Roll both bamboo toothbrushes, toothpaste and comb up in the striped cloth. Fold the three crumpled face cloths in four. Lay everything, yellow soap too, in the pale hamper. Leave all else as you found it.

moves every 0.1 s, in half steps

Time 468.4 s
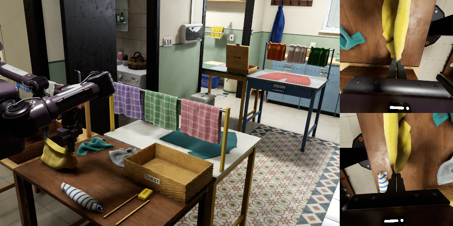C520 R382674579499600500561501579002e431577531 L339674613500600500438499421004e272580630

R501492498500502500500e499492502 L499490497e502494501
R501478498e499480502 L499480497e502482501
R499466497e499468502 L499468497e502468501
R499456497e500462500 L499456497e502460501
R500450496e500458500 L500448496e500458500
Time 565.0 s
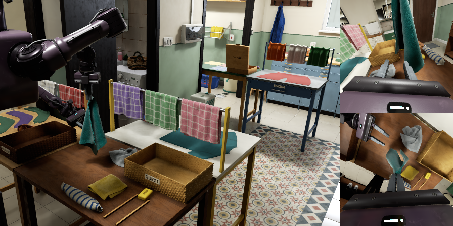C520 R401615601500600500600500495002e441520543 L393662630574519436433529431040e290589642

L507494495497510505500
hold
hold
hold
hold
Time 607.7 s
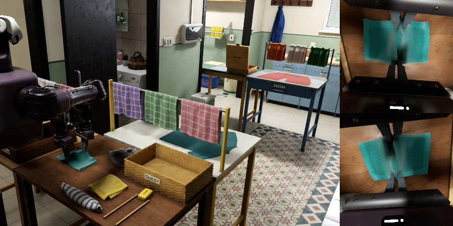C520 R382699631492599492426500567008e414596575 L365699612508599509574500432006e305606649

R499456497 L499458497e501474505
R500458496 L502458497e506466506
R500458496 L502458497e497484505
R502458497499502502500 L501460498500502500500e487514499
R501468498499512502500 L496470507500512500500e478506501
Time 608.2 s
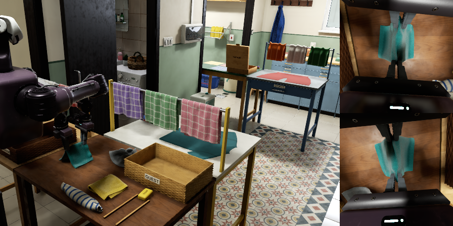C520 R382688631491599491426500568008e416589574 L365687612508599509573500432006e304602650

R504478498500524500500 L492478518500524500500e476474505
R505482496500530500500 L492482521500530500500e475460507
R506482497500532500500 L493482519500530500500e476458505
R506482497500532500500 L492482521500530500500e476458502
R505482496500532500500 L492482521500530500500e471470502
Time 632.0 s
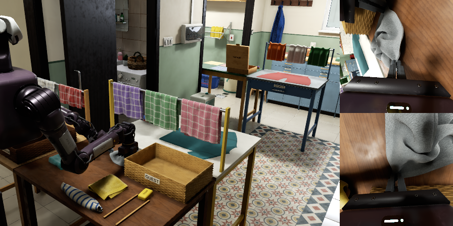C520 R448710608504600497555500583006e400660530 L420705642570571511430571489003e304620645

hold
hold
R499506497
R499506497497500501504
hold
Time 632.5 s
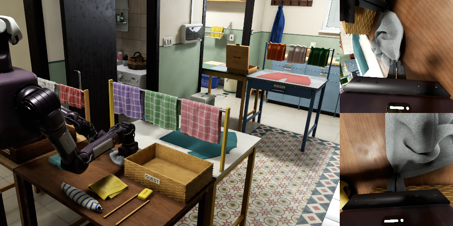C520 R447710608504600497555500583002e401660530 L420705642570571511430571489003e304620645

R499506497500500500497
hold
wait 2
R498504496
hold
hold
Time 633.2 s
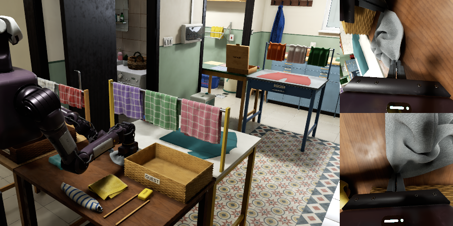C520 R447710608504600497555500583002e401660530 L420705642570571511430571489003e304620645

R498506496500500500504
hold
hold
R499504497
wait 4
R498502496 L501496498
R498492496e502484504 L501486498e505486499
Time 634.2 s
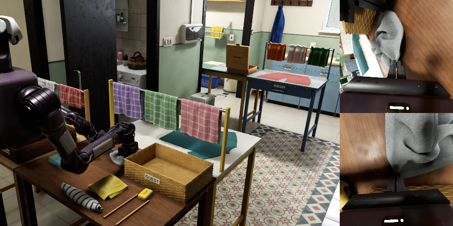C520 R447710608504600497555500583002e400660530 L420705642570571511430571489003e304620645

R499478497e501468505 L498472499e505470499
R499462497e501458505 L498460499e504460500
R499450497e503456506 L498450496e502458501
R499446497e503456506 L498448496e502458501
R499452497e503456506 L498454499e503460499
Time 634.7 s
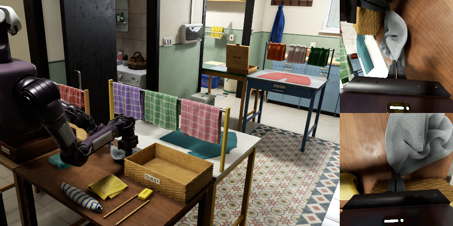C520 R447700607504600497555500583002e401650530 L420694642570571511430571489003e304609646

R499458497e503456506 L500456500e504460500
R498458499e503456506 L500458500e505460499
R498460499e501456505 L499460497e505462499
R499458497e501456505 L499458497e504462498
R499458497e501456505 L499458497e504460498
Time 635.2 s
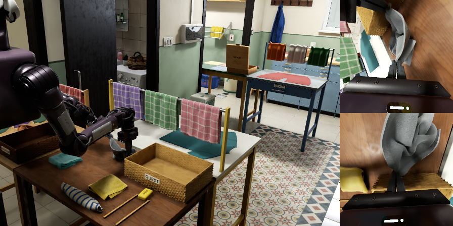C520 R447688607504600497555500583002e401638530 L420682642570571511430571489003e304597646

R499458497e500456507 L498458499e504458500
R499458497e502456508 L498458499e504460500
R498462499e502456508 L498462499e505462499
R498472499e500456507 L499472497e507468495
R499484497e500472507 L499484497e507482495
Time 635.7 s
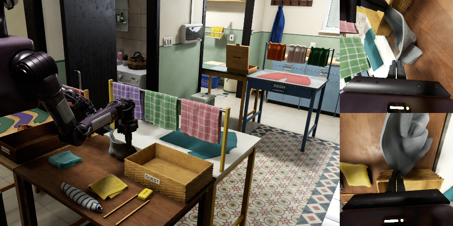C520 R447678607504600497555500583002e400627530 L420672642570571511430571489003e304586645

R499494497e501490505 Le505496499
Re501500505
hold
hold
hold
hold
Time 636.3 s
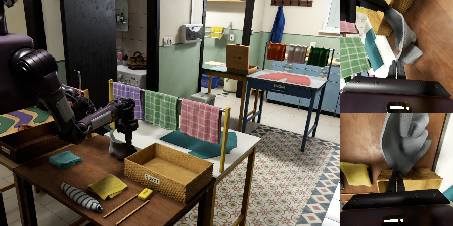C520 R447677607504600497555500583002e400626530 L420672642570571511430571489003e305586645

hold
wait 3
Re506494517
hold
Re510490519
hold
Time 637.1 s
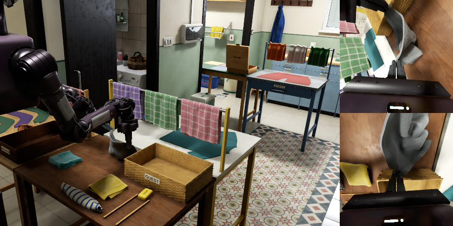C520 R448677607504600497555500583002e401625532 L420672642570571511430571489003e305586645

Re515486522
Re519484527
Re526480531
Re533474538
Re546466545
Re556458551
Re571450557
Re583440560
Re587438562
Re588438563
Re588438563
Re588438563
Re588438563
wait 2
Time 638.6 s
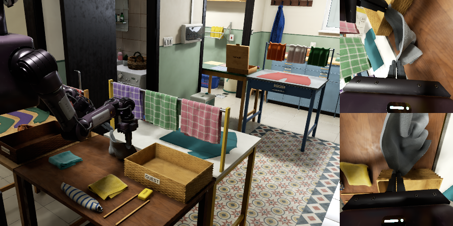C520 R448677607504600497555500583002e402625533 L420672642570571511430571489003e305586645

R493480492504500498500 L487484490493492508500
R487464486509502496500 L475468483488484516500
R484458484509502496500 L470462480486482520500
R482458483509502496500 L470462480485482521500
R484458484509502496500 L471464483485482521500
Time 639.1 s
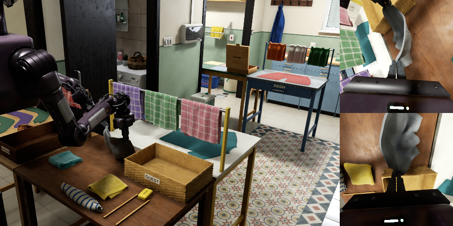C520 R444668604508600505556491582002e402627525 L413663638557582511423557471003e303582647

R486458485511502497500 L472464484485482521500
R485460486511502497500 L472466481485482521500
R483460485510502494500 L472464481485482521500
R484458484510502494500 L470464480485484521500
R485458482509502496500 L470464480485484521500
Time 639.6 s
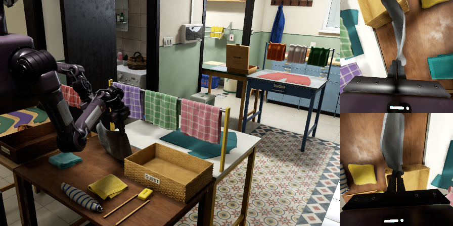C520 R440657600512598515557481580002e403628516 L405654634538592507420536451003e307577648

R482462483506502497500 L470466480488482521500
R482466480504502498500e523494481 L469470477493482519500e531476499
R481466477503502499500e525494480 L467472476494482518500e530466501
R481466477503502499500 L466472478494482518500e527458502
R478468478504502498500 L466470478493482519500e525460501
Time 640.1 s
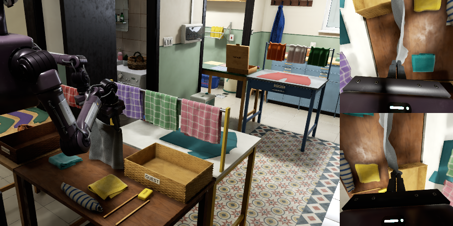C520 R435647595514597518558477578002e409627508 L397646628520598505426519436003e313569649

R478466478 L468470479493482519500e530460497
R480466479503502499500 L469472477494482518500e528458496
R480468479504502498500 L467472476494482518500e521458496
R478468478e521494484 L466472478493482517500e518458497
R480468479503500499500e522498490 L470472480494482515500e516462496
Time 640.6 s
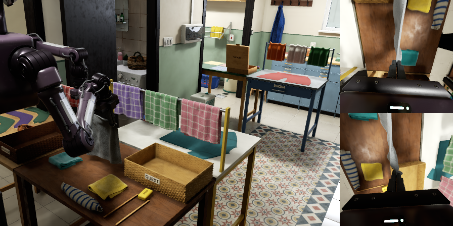C520 R430638589516596521559474576002e414624502 L388638622503600502436503423003e319557648

R488480488e514500496 L479482488496488511500e512478495
R495492497501500498500e503498502
hold
hold
hold
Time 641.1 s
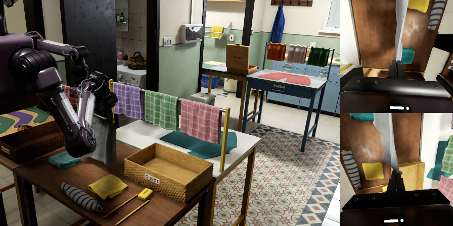C520 R429637589517596521559473576002e416624501 L387637622500600500439500421003e320554647

hold
hold
R497498498 L495500497
hold
hold
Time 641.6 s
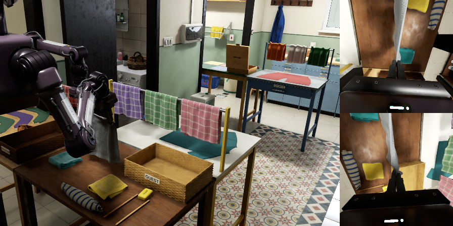C520 R428637588517596522559473576002e416624501 L386637621500600500439500421003e320554648

L498498499
hold
hold
hold
hold
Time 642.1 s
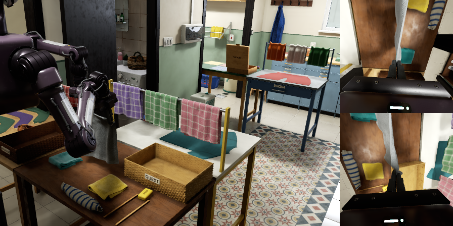C520 R429637588517596522559473576002e416624501 L387637621500600500439500421003e320554648

hold
hold
hold
hold
hold
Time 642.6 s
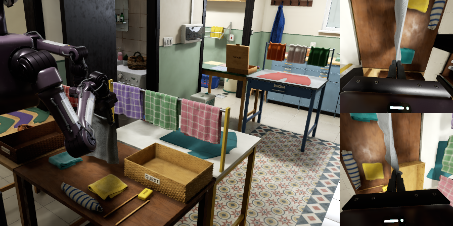C520 R429637588517596521559473576002e416624501 L387637621500600500439500421003e320554648

hold
hold
hold
hold
hold
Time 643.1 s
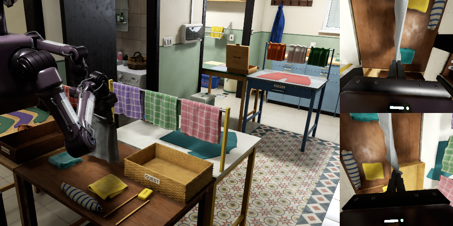C520 R429637588517596521559473576002e416624501 L387637621500600500439500421003e320554648

hold
hold
hold
hold
hold
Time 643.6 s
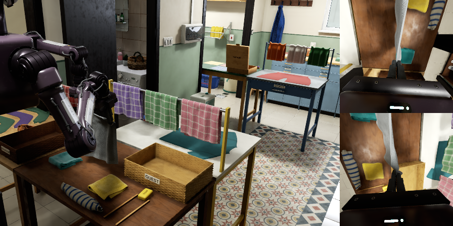C520 R429637588517596521559473576002e416624501 L387637621500600500439500421003e320554648

hold
hold
hold
hold
hold
